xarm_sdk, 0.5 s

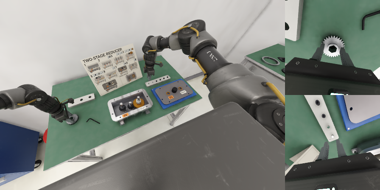R 627 -297 90, -1 0 -100, -99 15 1, 25. L 536 342 30, 0 0 -100, -98 -22 0, 50. Base. Camera 117 -27 669, 53 -22 -82, -38 -92 0
right.set_servo_cartesian([626.7, -297.2, 90.5, 179.7, -0.2, -98.4])
right.set_gripper_position(192)
left.set_servo_cartesian([536.1, 341.7, 30.3, 179.9, 0.0, -77.6])
left.set_gripper_position(390)
base.move(0.0, 0.0, 0.0)

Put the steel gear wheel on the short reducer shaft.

left.set_servo_cartesian([536.3, 341.7, 27.1, 180.1, 0.0, -77.6])
left.set_gripper_position(81)
